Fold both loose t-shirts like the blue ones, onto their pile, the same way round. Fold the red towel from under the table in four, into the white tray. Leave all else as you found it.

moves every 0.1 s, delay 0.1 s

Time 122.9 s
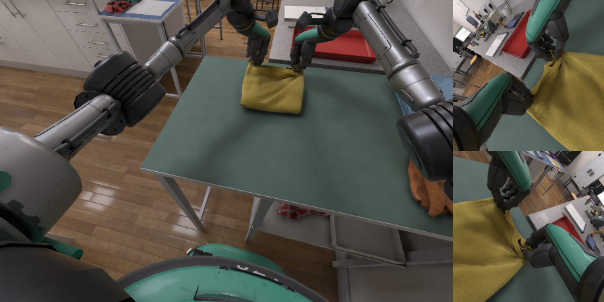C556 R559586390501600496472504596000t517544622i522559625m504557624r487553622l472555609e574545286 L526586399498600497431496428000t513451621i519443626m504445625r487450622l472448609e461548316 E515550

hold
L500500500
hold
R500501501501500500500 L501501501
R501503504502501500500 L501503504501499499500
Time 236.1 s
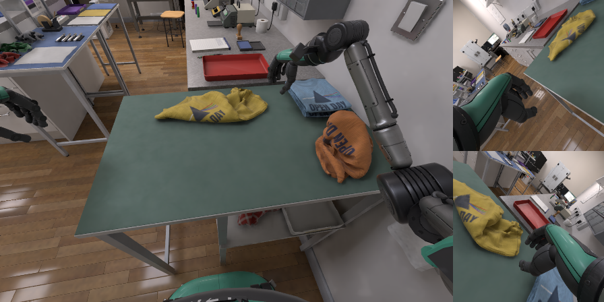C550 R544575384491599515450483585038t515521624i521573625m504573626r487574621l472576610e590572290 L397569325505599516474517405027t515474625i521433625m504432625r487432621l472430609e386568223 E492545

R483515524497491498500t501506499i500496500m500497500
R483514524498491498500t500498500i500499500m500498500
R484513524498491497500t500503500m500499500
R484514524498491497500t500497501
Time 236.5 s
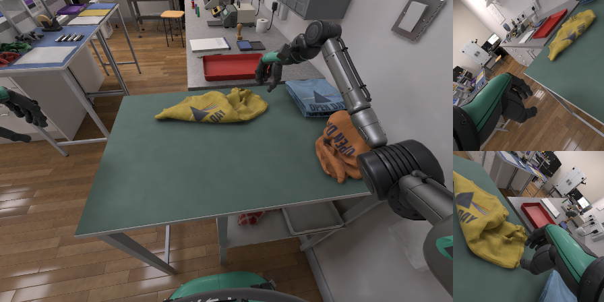C550 R536582396493599508437489577029t515525624i521570625m504570625r487571621l472573610e577564301 L397569325505599516474517405027t515474625i521433625m504432625r487432621l472430609e386568223 E492545

R484516523498491498500
R488523517498493497500
R492527510498495497500
R497519504499497498500
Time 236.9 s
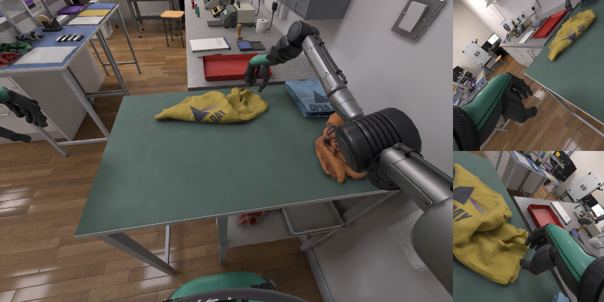C550 R530590404496600503428495569032t515523625i521570625m504571625r487571621l472573610e566554307 L397569325505599516474517405027t515474625i521433625m504432625r487432621l472430609e386568223 E492545

hold
hold
hold
hold
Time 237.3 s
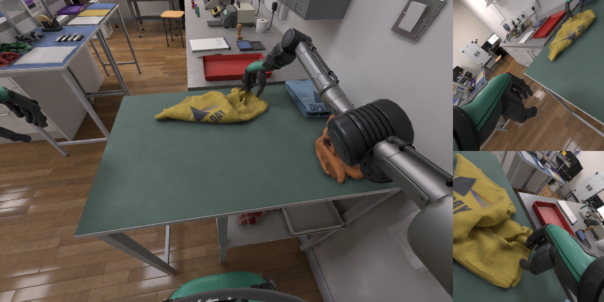C550 R529593405497600503426496568032t515523625i521570625m504571625r487571621l472573610e565554308 L397569325505599516474517405027t515474625i521433625m504432625r487432621l472430609e386568223 E492545

R500500501
R500503500
R500507500
R500510500
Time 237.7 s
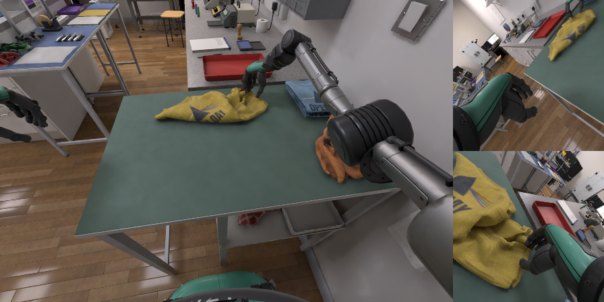C550 R529594405497600503426496568032t515523625i521570625m504571625r487571621l472573610e565554308 L397569325505599516474517405027t515474625i521433625m504432625r487432621l472430609e386568223 E492545

R500511499
R500510499
R500508500
R500506500
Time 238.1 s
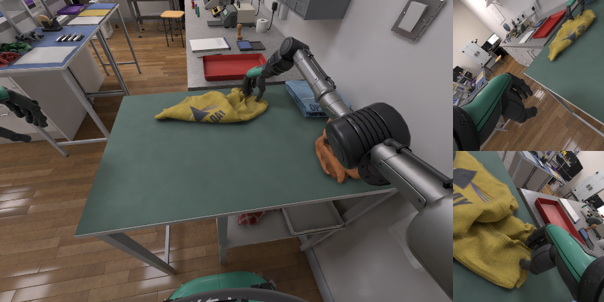C550 R529599405497600503426496568032t515523625i521570625m504571625r487571621l472573610e564555307 L397569325505599516474517405027t515474625i521433625m504432625r487432621l472430609e386568223 E492545

R500506500
R500505500
Rt500501500i500500501
R501505500
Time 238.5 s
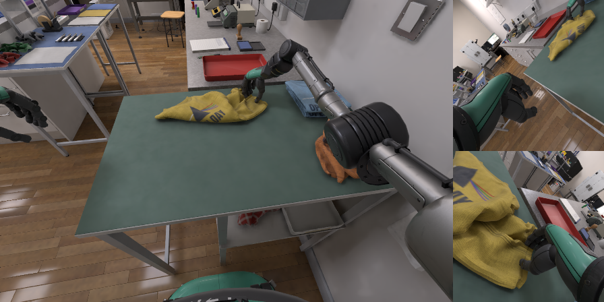C550 R529600406497600503426496568032t515523625i521570626m504570625r487571621l472573610e563555308 L397569325505599516474517405027t515474625i521433625m504432625r487432621l472430609e386568223 E492545

hold
Ri500501500
hold
Rt500503500i500498500m500499501r500499500l500498500
Rt500504499m500499500r500494500l500494500
Rt500509498i500495499m500498499r500494500
Rt501515497i500492498m500497499r500494500l500495500
Rt501515497m500497499
Rt502519494i500492498m500495499
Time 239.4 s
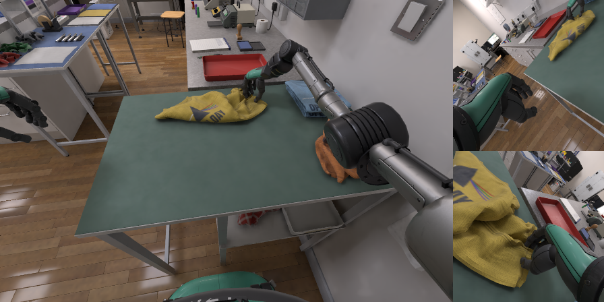C550 R529600405497600503426496568023t515528624i521565625m504568624r487565621l472567610e563555308 L397569325505599516474517405027t515474625i521433625m504432625r487432621l472430609e386568223 E492545

R500503500t502519493i500491497m500494498r500498500l500498500
Rt502517493i499490497m500494499
Rt502511496r500498500l500498500
Rt502514494i499490497m500495499r500498500l500498500
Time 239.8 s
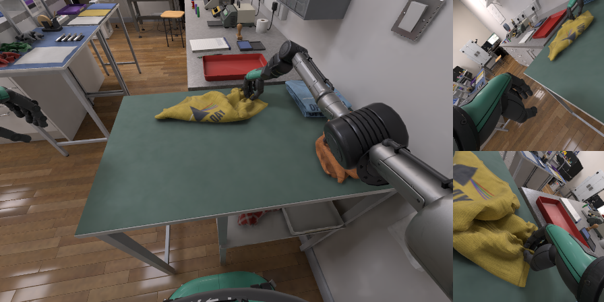C550 R529601405497600503426496568003t516543620i520559623m504562624r487562621l472564610e563555307 L397569325505599516474517405027t515474625i521433625m504432625r487432621l472430609e386568223 E492545

Rt502515494i500488497m500495499r500497500l500497500
Rt502516493i500487496m500494499
Rt503517492m501494498r500497500l501497500
Rt503518492i499486495m501493498r500497500l501497500
hold
Rm500493498
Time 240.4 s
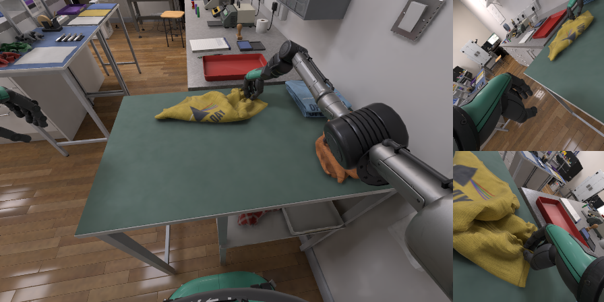C550 R529600405497600503426496568002t516543621i520559624m504561624r487557621l473559610e563555307 L397569325505599516474517405027t515474625i521433625m504432625r487432621l472430609e386568223 E492545

Rt503519491i500485494m500492497r500499500l500499500
Ri500484494r500499500
Rl500499500
Rt502520491r500499500
hold
Rm500492497l500499500
Rt502520490i499483494r500499500
hold
Rm501491497
Rt502521490r500499500l500499500
Ri498483493
R500500499t502522489m500491496
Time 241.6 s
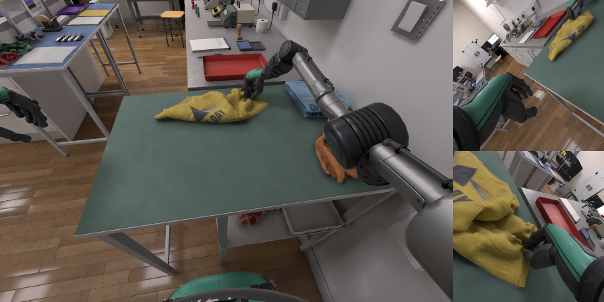C550 R529600405497600503426496568001t517543622i522559625m504560625r487554621l473556610e563555307 L397569325505599516474517405027t515474625i521433625m504432625r487432621l472430609e386568223 E492545

R500494498500500500500i498482493r500499500l500499500
R500490497500500501500
R500487497501500501500
R500486497501500501500m501491496
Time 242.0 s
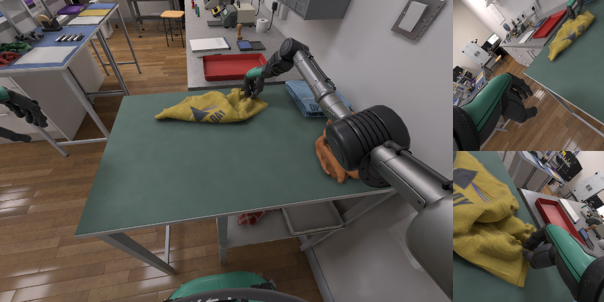C550 R529598405497600503426495568001t517544622i522559626m504560625r487553621l473555610e565556307 L397569325505599516474517405027t515474625i521433625m504432625r487432621l472430609e386568223 E492545

R500487497
R500487498500500501500
R500486498501500501500
R498480495502500502500
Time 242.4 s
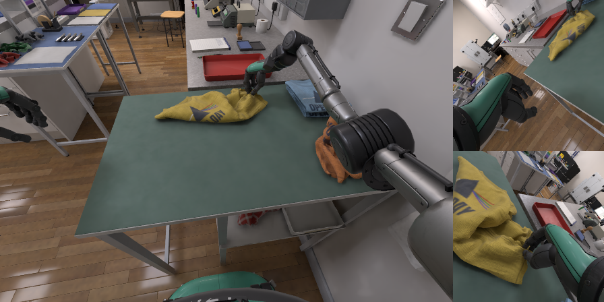C550 R529592404495600505427493568001t517543622i522559626m504560625r487553621l473555610e568558306 L397569325505599516474517405027t515474625i521433625m504432625r487432621l472430609e386568223 E492545

R496472491502501502500
R496465489502501503500
R495464488503501503500
R495464488503501503500
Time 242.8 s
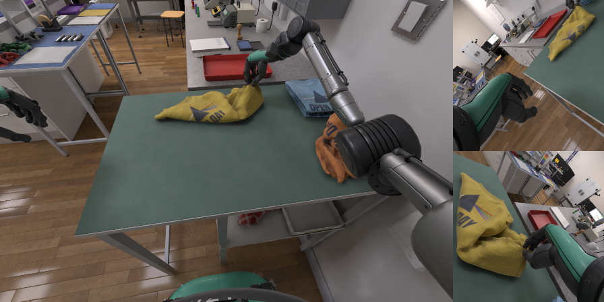C550 R528581400492599508428489568001t517543622i522559626m504560625r487553621l473555610e571559305 L397569325505599516474517405027t515474625i521433625m504432625r487432621l472430609e386568223 E492545

R495464488502501503500
R495464488502501503500
R495464488503501503500t502522489
R495464488503501504500
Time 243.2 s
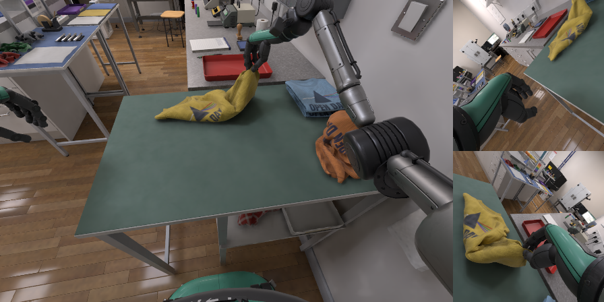C550 R525565395488599512429483569001t517544622i522559626m504560625r487553621l473555610e574560304 L397569325505599516474517405027t515474625i521433625m504432625r487432621l472430609e386568223 E492545

R495463489502501504500
R495464489502501503500m500490496
R495464488503501503500
R496474491
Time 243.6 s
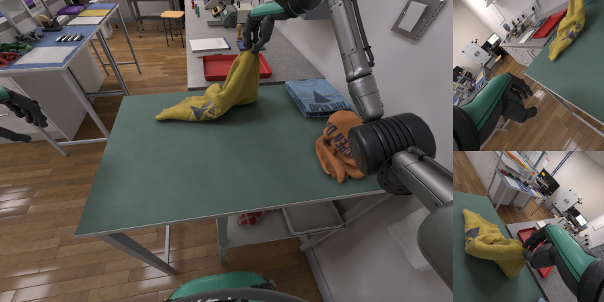C550 R523547390483597517432476569000t517544622i523559626m504560626r487553621l473555610e575557305 L397569325505599516474517405027t515474625i521433625m504432625r487432621l472430609e386568223 E492545

R498487496501500501500i497481493r500499500l500499500
hold
Rt502523489
Ri500481492
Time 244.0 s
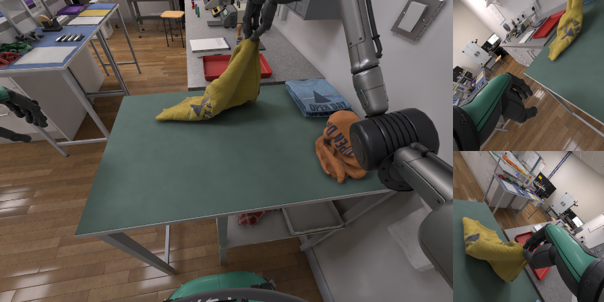C550 R522542388482597519432474569000t516544622i520559626m504559626r487552621l473554610e575556305 L397569325505599516474517405027t515474625i521433625m504432625r487432621l472430609e386568223 E492545

Ri500480492
Rm501490496l500499500
R501500499r500499500
hold
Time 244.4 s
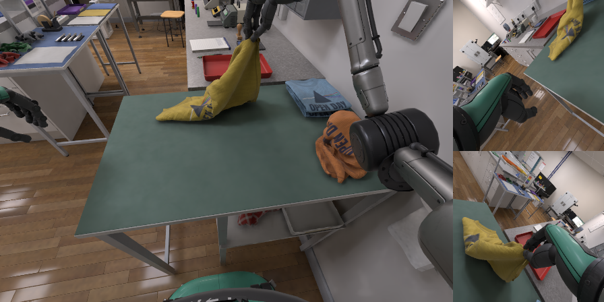C550 R522542388482597519432474569000t515544622i519559626m504559626r487552621l472553610e575556305 L397569325505599516474517405027t515474625i521433625m504432625r487432621l472430609e386568223 E492545

R501500500
hold
hold
hold
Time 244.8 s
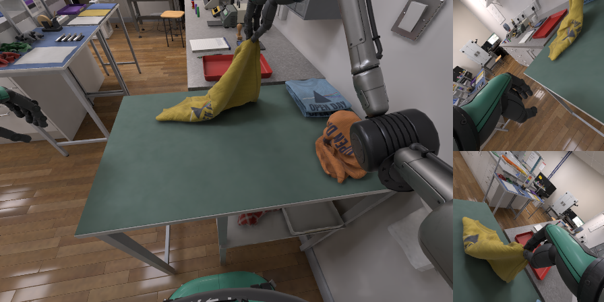C550 R522542388482597519432474569000t515544622i518559626m505559626r487551621l472553610e575556305 L397569325505599516474517405027t515474625i521433625m504432625r487432621l472430609e386568223 E492545

R500498499 L500498499
R500493499e503492499 L500493499e500495499
R500486499e502484497 L500487500e501488499
R501480499m500490495e500478496 L500481500501500500500e501481498
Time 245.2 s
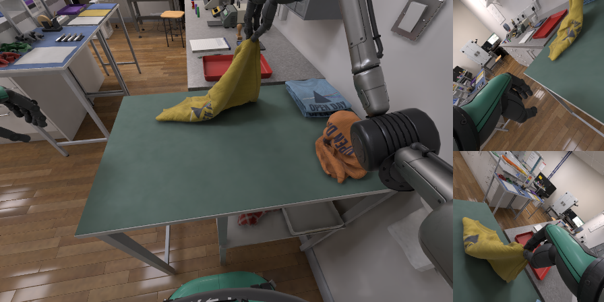C550 R522542388482597519432474569000t515544622i518559626m505559626r487551621l472553610e575555305 L397568325505599516474517405027t515474625i521433625m504432625r487432621l472430609e386568223 E492545

R501477499e498476496 L501477499e501478498
R500474499e498474497 L501474499e499475500
R500475500501500500500t504523488e498475497 L500475500e499476500
R500479500e498477497 L500479500e500478499
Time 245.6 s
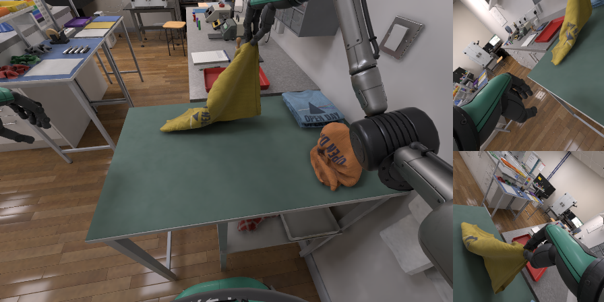C548 R522541391482596519432474569000t515544622i518559626m504559626r487551621l472553610e574554308 L396567328505598517474518405027t515474625i521433625m504432625r487432621l472430609e385568226 E492545

R500480500e499477497 L500481500e501479499
R500480500e499477497 L500480500e501479499
R500480500e498477497 L500479500e501478499
R500480500e498477497 L500479500e501477499
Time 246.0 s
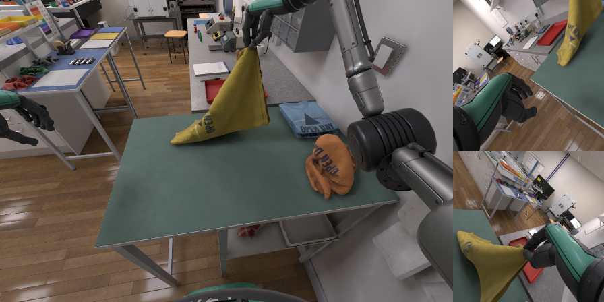C547 R521541394482596520432473568000t515544622i518559626m504559626r487551621l472553610e573552309 L396568331505598517474518405027t515474625i521433625m504432625r487432621l472430609e385566228 E492545

R500478500e499475498 L501479500e500477499
R500480500e499477498 L501481500e500478499
R501481500e499478498 L500480500e500479500
R500481500e499479498 L500481500e501479500
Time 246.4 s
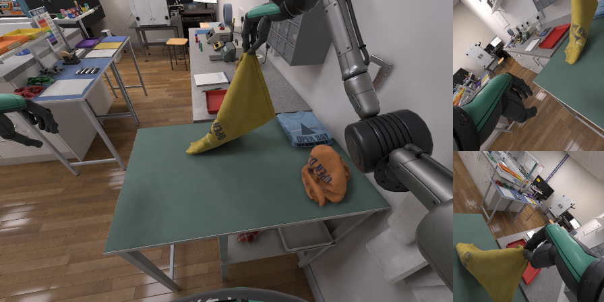C546 R521542395482596520432473569000t515544622i518559626m504559626r487551621l472553610e572553310 L396569333505598517474518405027t515474625i521433625m504432625r487432621l472430609e385568230 E492545

R500480500499500500500e498477499 L500480500e500478500
R500481500e498478499 L500481499e500479499
R500481500e499480499 L500481500e500480500
R500482500e499482499 L500482500e500481500
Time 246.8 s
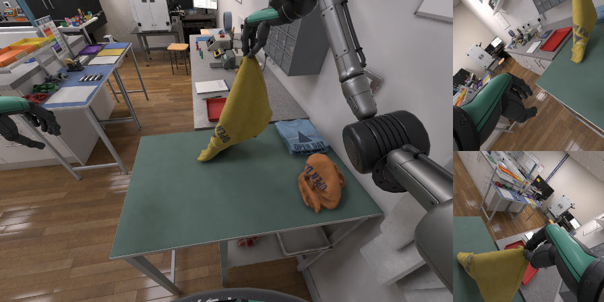C545 R521543397482597519432474569000t515544622i518559626m504559626r487551621l472553610e571552310 L396570334505598517474518405027t515474625i521433625m504432625r487432621l472430609e385567231 E492545

R500485500e499485498 L500485500e501483499
R500491500e500489498 L500491500e502487498
hold
L500500500499500500500
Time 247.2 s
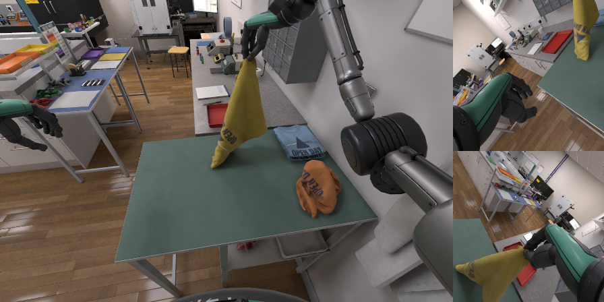C545 R520545397482597519432474569000t515544622i518559626m504559626r487551621l472553610e571554310 L395571334505598517474518405027t515474625i521433625m504432625r487432621l472430609e385569230 E492545

hold
hold
hold
hold
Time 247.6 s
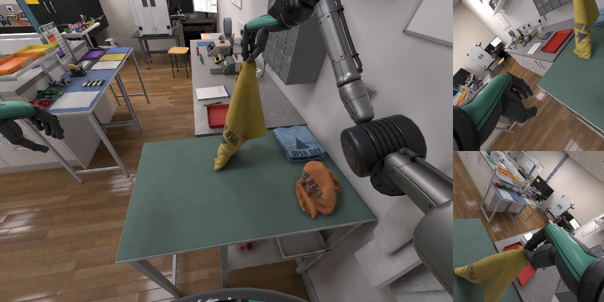C545 R521546397482597519432474569000t515544622i518559626m504559626r487551621l472553610e571555310 L395572334505599516474517405027t515474625i521433625m504432625r487432621l472430609e385568230 E492545

hold
hold
R497486493504501504500 L507498500504503499500t500502500i500498500m500498500r500498500l500498500
R495474486509502508500 L514498501508506497500t500507500i500492500m500493500r500492500l500492500
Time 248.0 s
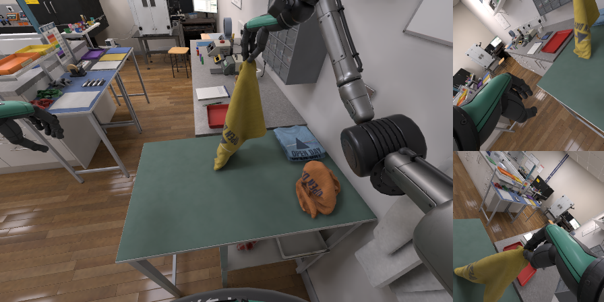C545 R521546397482597519432474569000t515544622i518559626m504559626r487551621l472553610e571554310 L395572334505599516474517405027t515474625i521433625m504432625r487432621l472430609e385568231 E492545

R494470483510502509500 L517498500509508496500t500513500i500487500m500487500r500489500l501490500
R494471483510502509500 L517497500509508495500t500516500i500484500m500485500r500487500l500484500
R494471483510502509500 L517497501509508495500t500518500i500483500m500483500r500485500l500487499
R494472484510502509500 L516498501509508496500t500515500i500486500m500486500r500484500l500489498
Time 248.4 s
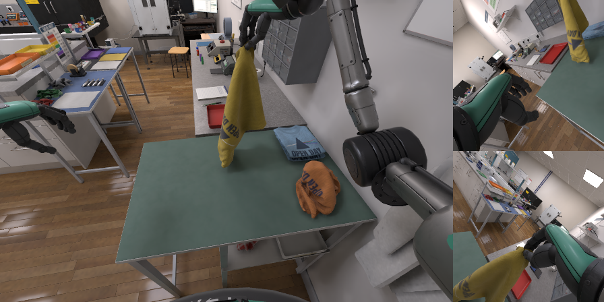C545 R517534391471590533439456566000t515544622i518559626m504559626r487551621l472553610e573560308 L402571335512595528465530411051t515486625i521420625m504420625r487421622l473418610e389574229 E492545

R493472485510502509500 L516499502509507496500
R493471485510502509500 L517499502508507496500
R493471484509501509500 L517498501509508496500l500498500
R494471484509501509500 L516498501509508495500
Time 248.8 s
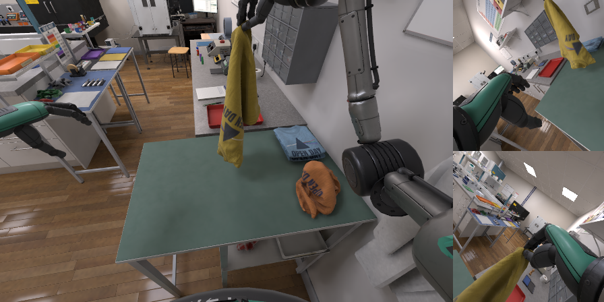C545 R514521385461579547448439560000t515545622i518560626m504559626r487551621l472553610e574564305 L410570336522590538458544420079t515501625i521406625m504406625r487405622l473408608e393580229 E492545

R494472484510502509500 L516498501509508495500l500498499
R493475485510502508500 L515499501508507496500
R495484491506501505500 L509499501505504498500
R499494497t504522489 L503499501
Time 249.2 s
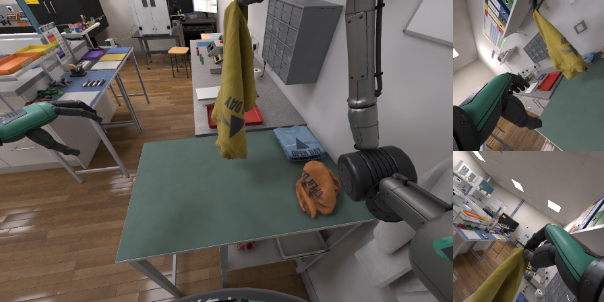C545 R511508378452565559459424550000t515545621i518560626m504559626r487551621l472553610e572567304 L418570337533582547452557433080t515501625i521406625m504406625r487405622l473408608e399586229 E492545

R500499500
hold
hold
hold
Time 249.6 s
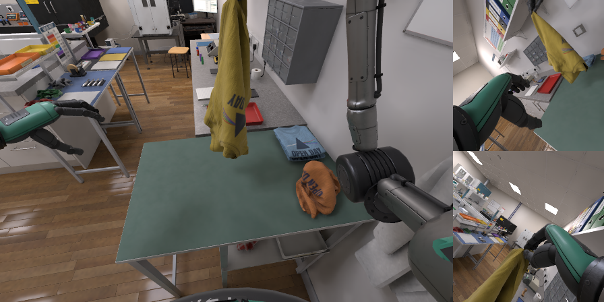C545 R511507378452564560460423550000t515545621i518560627m504559626r487551621l472553610e572567304 L418569338533582547452558434080t515501625i521406625m504406625r487405622l473408608e399586229 E492545

L501499499
hold
hold
hold
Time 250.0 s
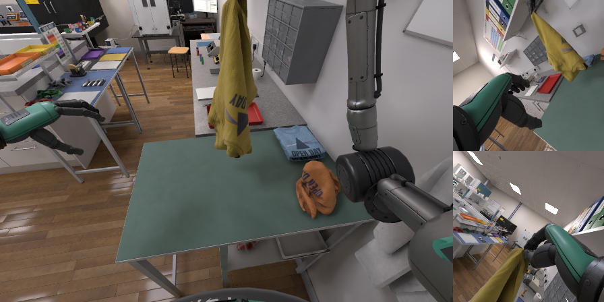C545 R511507378452564560460423550000t515545621i518560627m504559626r487551621l472553610e572567304 L418569338533582547452558434080t515501625i521406625m504406625r487405622l473408608e399586229 E492545

E500499
E503484
E507458
E510433
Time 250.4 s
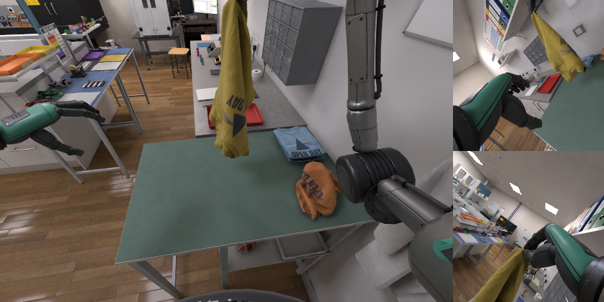C544 R511507378452564560460423550000t515545621i518560627m504559626r487551621l472553610e572568304 L419570338533582547452558434080t515501625i521406625m504406625r487405622l473408608e399587229 E492544

E511425
E509440
hold
hold
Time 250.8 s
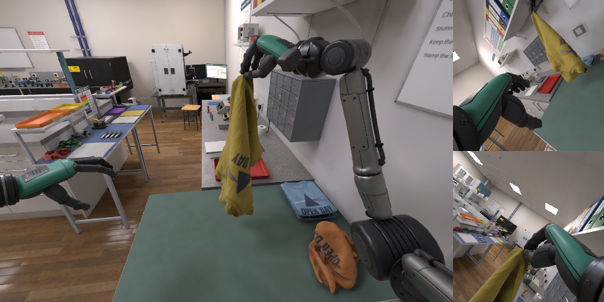C528 R517513374454564562462423551000t515545621i518560627m504559626r487551621l472553610e575574298 L423575338535582546449558436080t515501625i521406625m504406625r487405622l473408608e399592231 E495528

hold
hold
hold
hold
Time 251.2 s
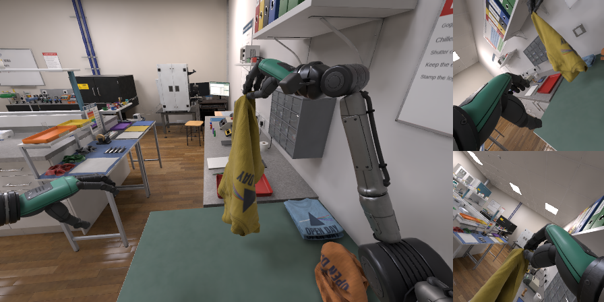C525 R518514374455564562462423552000t515545621i518560627m504559626r487551621l472553610e575575298 L424577338535582546449558436080t515501625i521406625m504406625r487405622l473408608e399594231 E495525

hold
hold
hold
hold
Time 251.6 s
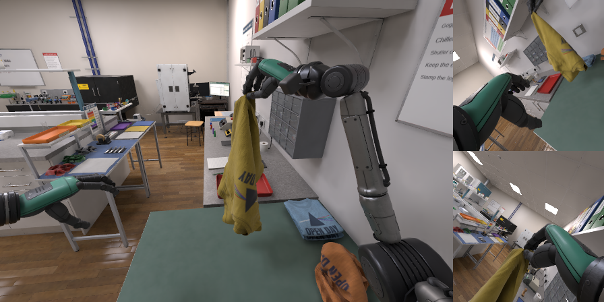C525 R518514374455564562462423552000t515545621i518560627m504559626r487551621l472553610e575575298 L424577338535582546449558436080t515501625i521406625m504406625r487405622l473408608e399594231 E495525

hold
hold
hold
hold
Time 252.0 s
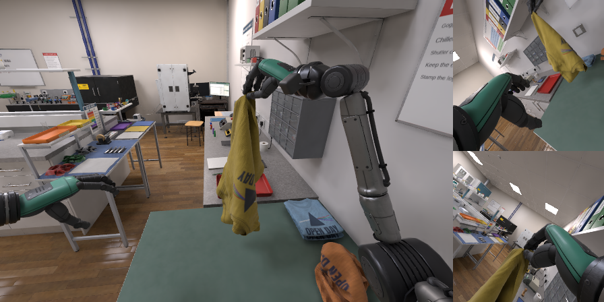C525 R518514374455564562462423552000t515545621i518560627m504559626r487551621l472553610e575575298 L424577338535582546449558436080t515501625i521406625m504406625r487405622l473408608e399594231 E495525

hold
hold
hold
hold
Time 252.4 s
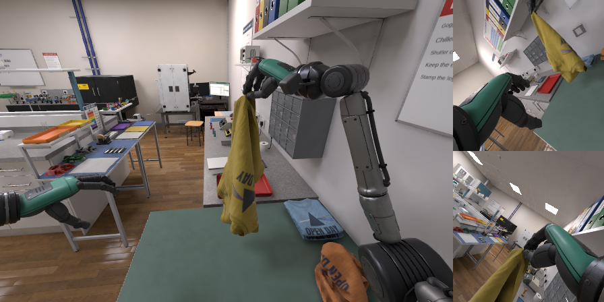C525 R518514374455564562462423552000t515545621i518560627m504559626r487551621l472553610e575575298 L424577338535582546449558436080t515501625i521406625m504406625r487405622l473408608e399594231 E495525

hold
hold
hold
hold
